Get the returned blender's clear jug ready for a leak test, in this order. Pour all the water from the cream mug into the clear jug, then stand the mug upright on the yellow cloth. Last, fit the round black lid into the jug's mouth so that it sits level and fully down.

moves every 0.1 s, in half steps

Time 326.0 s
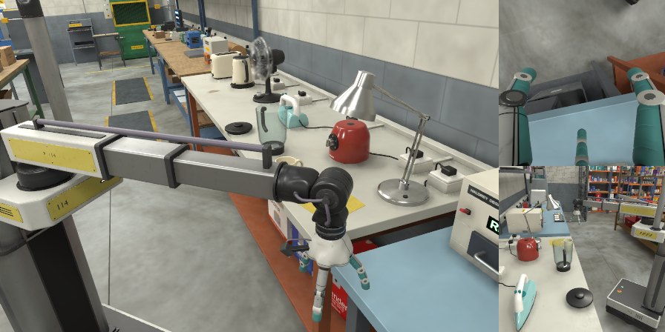C527 R533653399500600500546500589142t500418647i571541647m429541647e510591409

Rt500497499i499499500m501499500
Rt500492496i495497501m505497501
Ri490494503m510494503
Ri489494503m511494503
Rt500498499i490494502m510494502
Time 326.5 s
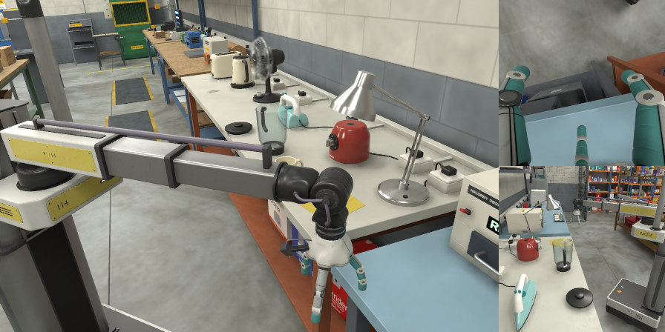C527 R533653399500600500546500589139t500411643i562536649m438536649e510591409

Ri492496501m508496501
Ri494496500m506496500
Ri494497499m506497499
Ri495497499m505497499
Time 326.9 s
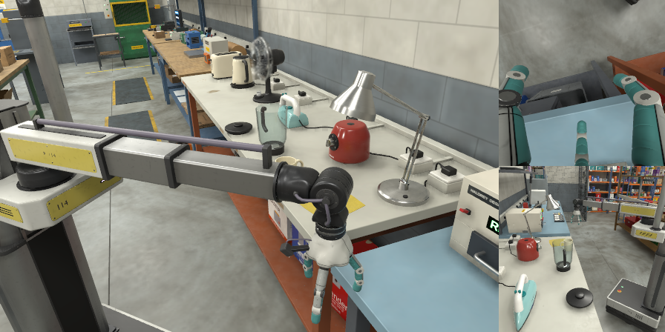C527 R533653399500600500546500589126t500410643i553530650m447530650e510591409

Ri494497499m506497499
Ri494497499m506497499
Ri494497498m506497498
Ri495497498m505497498
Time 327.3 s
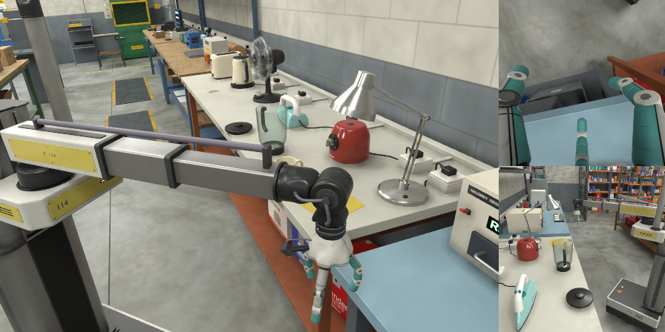C527 R533653399500600500546500589115t500410643i546527648m454527648e510591409

hold
R499500506499498496500
R499500513499498491500t500499500
R497498524496496483500
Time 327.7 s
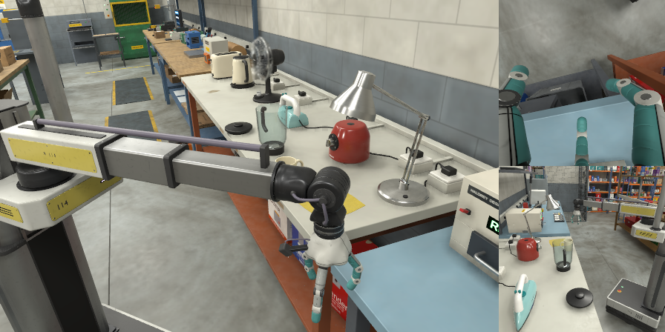C527 R533653400503600499545499589110t500409643i542525647m457525647e508591410

R498496533494494477500t500498499
R497492541492492471500
R496486547492490467500
R497482551490490465500
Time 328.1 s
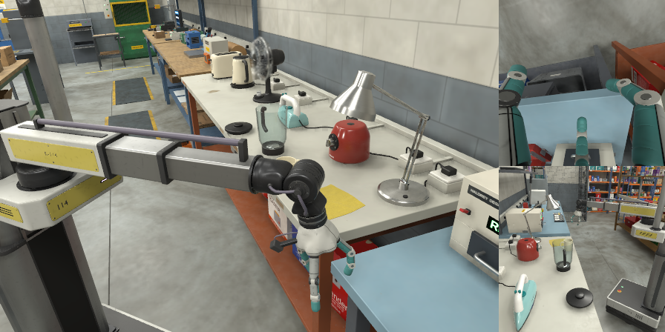C527 R533651408522597495539496592111t500408642i542525647m457525647e496591420

R496476554489490464500
R497472556489490464500
R496468557489492464500
R496464561488492465500
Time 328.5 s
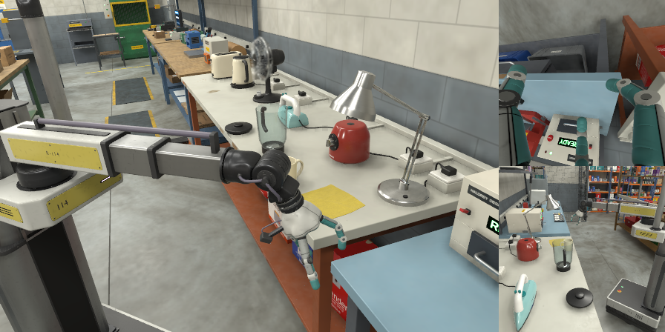C527 R533645419547588490531494595111t500408642i543525647m457525647e481591434

R498458567488492465500
R497456576486492466500
R495454584487492468500
R495458594488494472500
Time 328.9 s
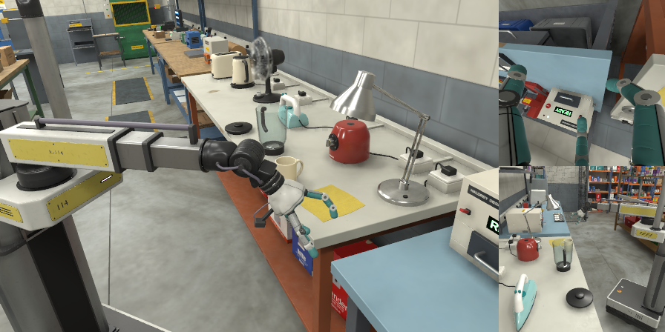C527 R533636435567573486525497597111t500408642i543525647m457525647e467591450

R497466600490496478500
R497478604494496487500
R496490606498496494500
R494496607499494498500
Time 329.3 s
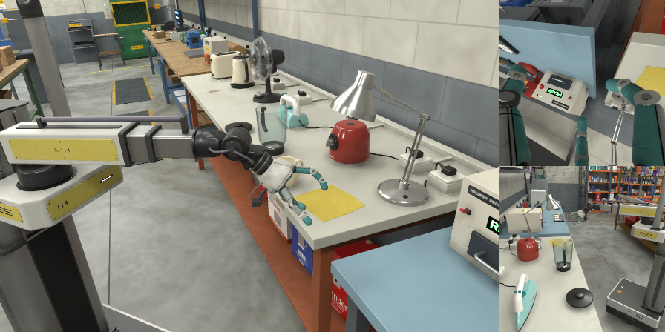C527 R532631456575564484522499598111t500408642i543525647m457525647e461591469

R493500609500494500500
R492500608500492500500
R491500606500488500500
R491500606500486500500
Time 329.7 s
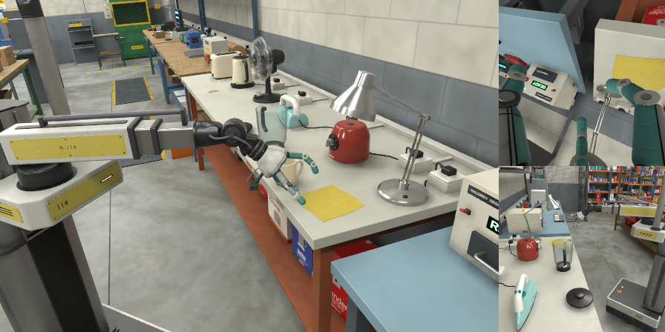C527 R530631479576564488516500599111t500408642i543525647m457525647e459591486

R492500608500486500500
R491500606500484500500
R491500606500484500500
R491500606500482500500
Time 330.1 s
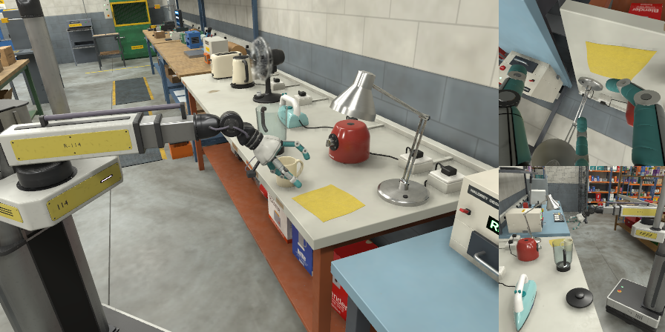C527 R528631502577564496505500600111t500408642i543525647m457525647e457591501

R491500606500480500500
R490500605501480502500
R490500605501480502500
R491500606500480500500
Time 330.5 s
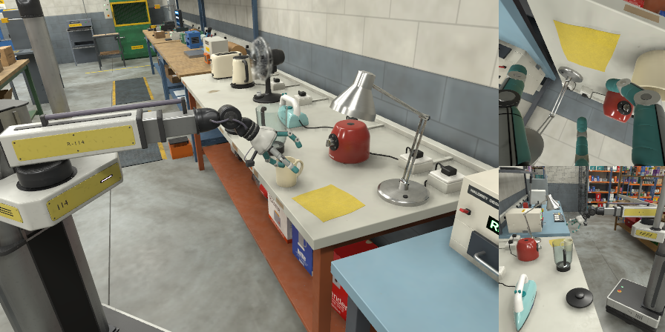C527 R526631524576564506492500600111t500408642i543525647m457525647e455591514

R489500607500478500500
R489500607500478500500
R490500605503476500500
R491500596502478499500
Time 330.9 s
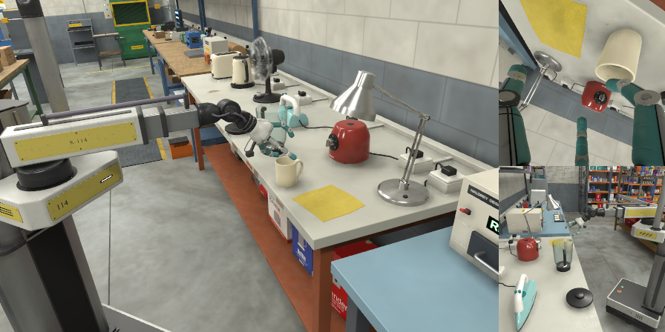C527 R524631547574564518476500597111t500408642i543525647m457525647e455591527

R491500582500482500500
R493500561500486500500
R497498541501490502500
R498498521
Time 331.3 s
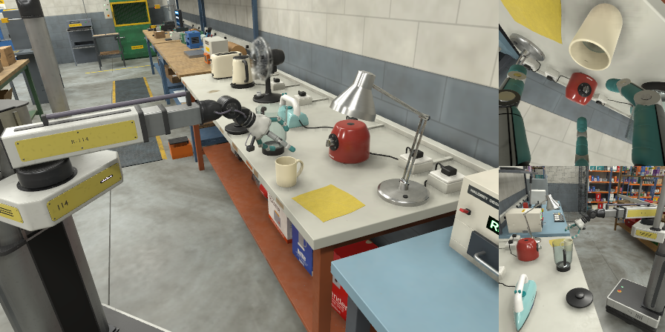C527 R523631561572564526466500594111t500407642i543525647m457525647e455591535

hold
R498500501
hold
hold
R500500503
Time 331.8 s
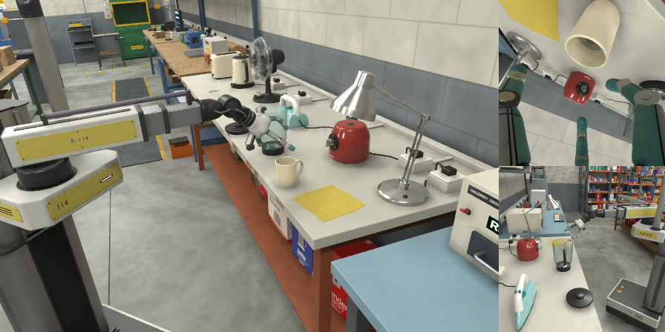C527 R522631562572564526466500594111t500407642i543525647m457525647e455591535

R499500506
R497500507
hold
hold
hold
